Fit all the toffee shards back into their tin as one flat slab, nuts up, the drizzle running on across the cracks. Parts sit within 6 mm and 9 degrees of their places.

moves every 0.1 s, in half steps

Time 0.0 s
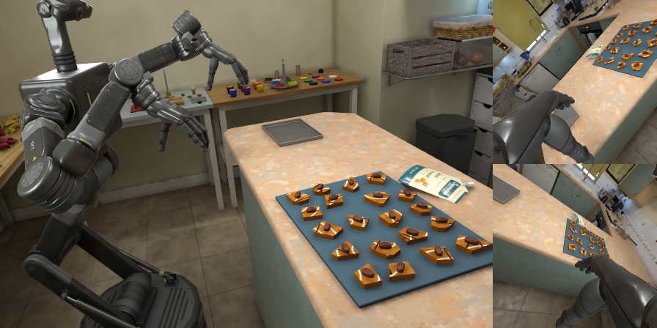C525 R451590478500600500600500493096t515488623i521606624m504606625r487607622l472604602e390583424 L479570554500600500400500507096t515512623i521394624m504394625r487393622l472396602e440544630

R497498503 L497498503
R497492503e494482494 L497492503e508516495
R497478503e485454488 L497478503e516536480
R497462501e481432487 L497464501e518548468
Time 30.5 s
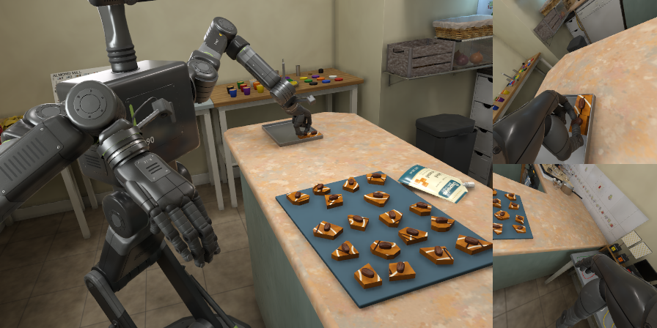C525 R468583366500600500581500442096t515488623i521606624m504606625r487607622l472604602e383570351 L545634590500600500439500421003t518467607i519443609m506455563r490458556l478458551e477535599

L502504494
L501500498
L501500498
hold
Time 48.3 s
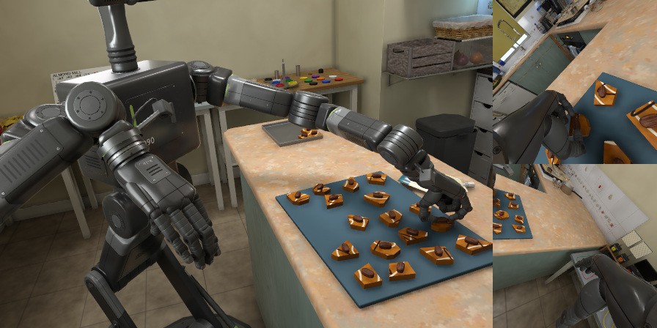C525 R468583365500600500581500442096t515488623i521606624m504606625r487607622l472604602e383570351 L601633430501600500400500503015t517475607i518435608m507456574r490460566l479461559e537580500

Lt500496499i500505500
Lt500496499i500505500
Lt500499499i500501499
L499492504t501497499i501504498m500500498r500500498l500500498
L499482504t500494497i501506496m500500497r500500497
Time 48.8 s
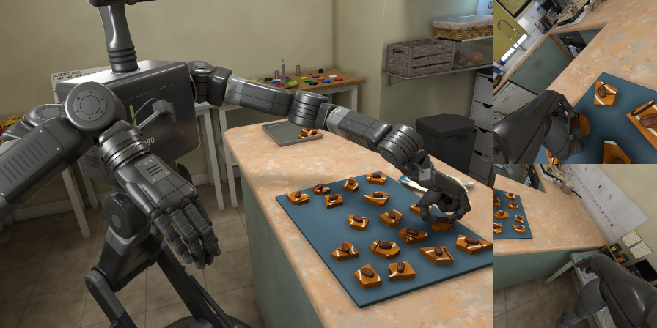C525 R468583365500600500581500442096t515488623i521606624m504606625r487607622l472604602e383570351 L601633430500600500400500503011t518473607i518437608m507456573r490460565l479461558e537580500

L495466515500506500500i501507497m500500497l501500497
L489454536500514500500t500492497i502509496m500500497r500500497
L480454572499528502500t500493497i502510496m500500497r500500497l501500498
L470466600499540502500m500500497l500500498
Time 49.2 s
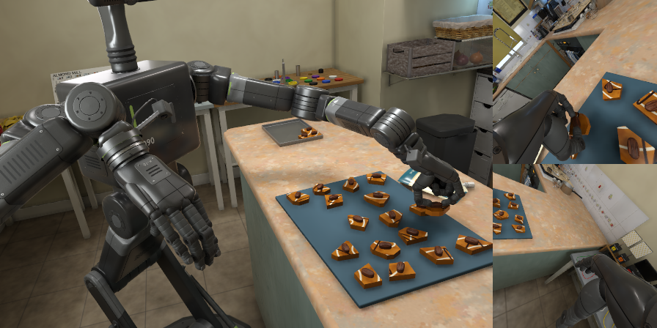C525 R468583365500600500581500442096t515488623i521606624m504606625r487607622l472604602e383570351 L599625438500600500401500515010t518472607i518437608m507456569r491460561l480461555e539579511

L464480623499550502500m500500497r499500497l500500498e504492670
L459490630500554500500e488486672
L458496632499556502500m500500497r500499497l500499498e473480667
L457500629499556502500e461476654
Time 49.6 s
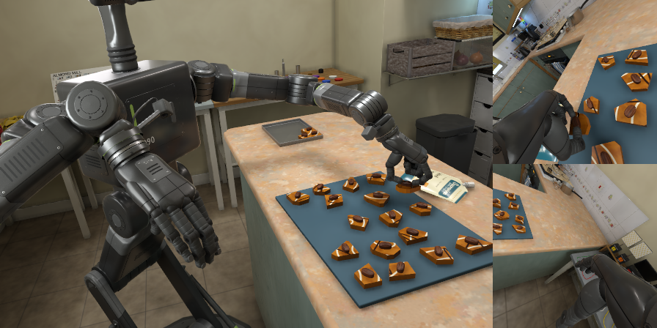C525 R468583366500600500581500442096t515488623i521606624m504606625r487607622l472604602e383570351 L591624462501600500412500548010t518472607i518437608m507456565r490460558l479460553e538577543

L456498631499556502500
L455498628499554502500m500499498r499499499l500499499
L453498628499554502500
L453498628499556502500
